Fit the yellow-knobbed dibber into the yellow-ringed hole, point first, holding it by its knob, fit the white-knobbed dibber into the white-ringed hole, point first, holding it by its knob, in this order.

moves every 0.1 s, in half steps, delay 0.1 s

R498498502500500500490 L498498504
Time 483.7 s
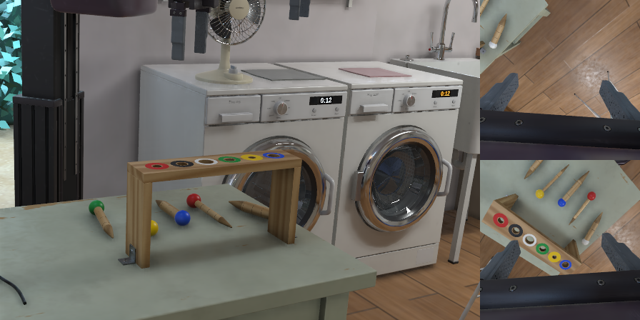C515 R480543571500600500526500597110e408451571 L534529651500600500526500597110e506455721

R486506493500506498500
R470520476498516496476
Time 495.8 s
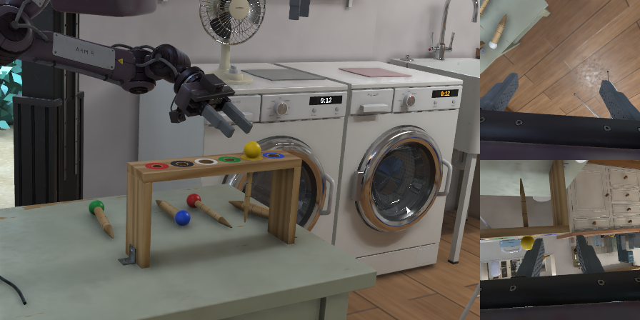C515 R506580587565553445565499576043e396543584 L534529651500600500526500597110e506455720

R520532554524502528500
R531540538524502526500
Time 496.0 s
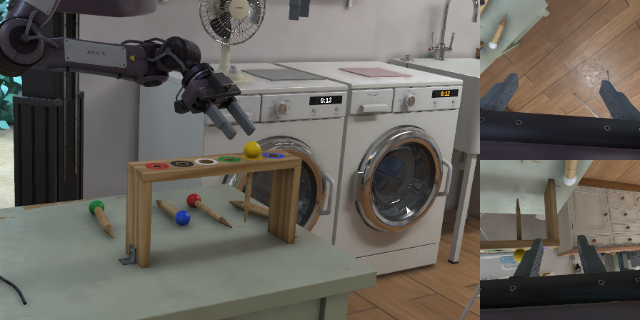C515 R508584593558564450566499575046e400548588 L534529651500600500526500597110e506455720

R539544515524504528500e525558578
R538546495524504528500e524568612
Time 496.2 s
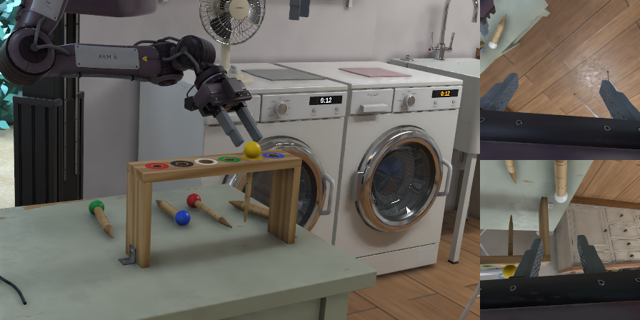C515 R514590594548577457567500574046e404554595 L534529651500600500526500597110e506455720

R531548482524502528500e535562623
R526550476524502526500e554546610
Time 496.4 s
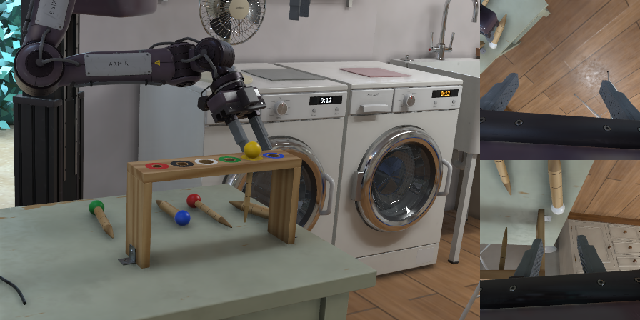C515 R517596592538585464568500573046e407561608 L534529651500600500526500597110e506455720

R522548477521502521500e561526580
R517540483515502515500e555512550
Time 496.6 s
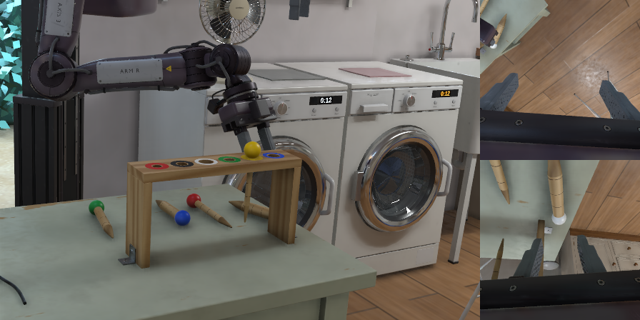C515 R520601589531590471569500573046e413564618 L534529651500600500526500597110e506455720

R509522491e532506524
R500506498502500502500
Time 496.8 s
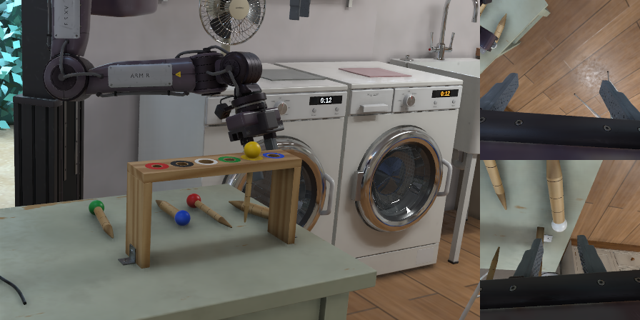C515 R521603589530591472569500573046e417565621 L534530651500600500526500597110e506455720

hold
hold
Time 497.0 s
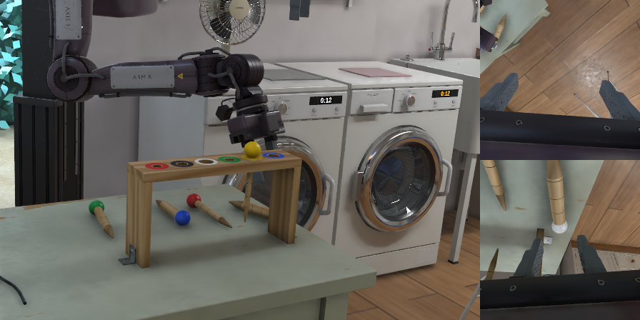C515 R520603588529592473569500573046e417565621 L534529651500600500526500597110e506455720

hold
hold
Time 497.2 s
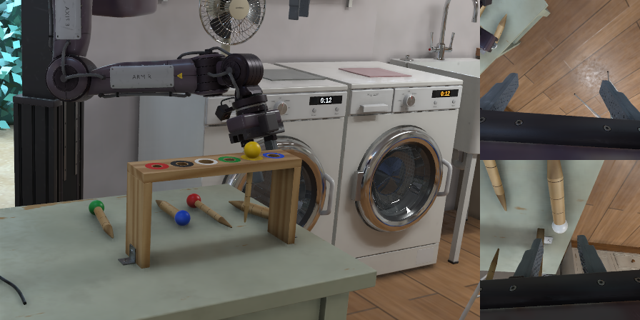C515 R520603589529592473569500573046e417565621 L534529651500600500526500597110e506455720

R506520494
R515542489
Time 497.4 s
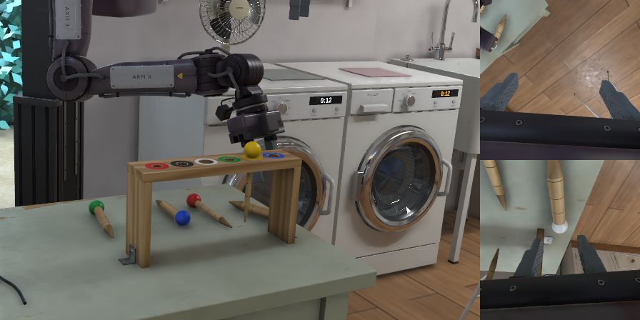C515 R521607587529592472569500573046e418565622 L534529651500600500526500597110e506455720

R519554485498500498500
R519558483498502498500
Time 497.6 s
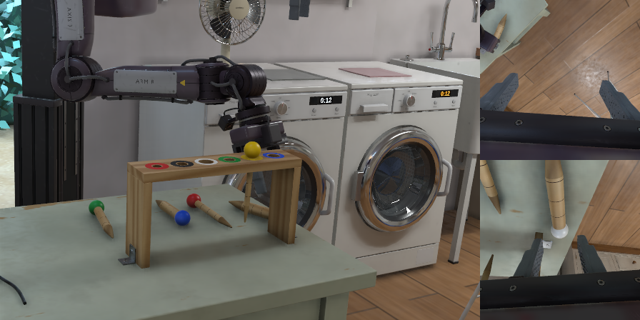C515 R524613585530591472569500573046e420565624 L534529651500600500526500597110e506455720

R515552487
R511540489
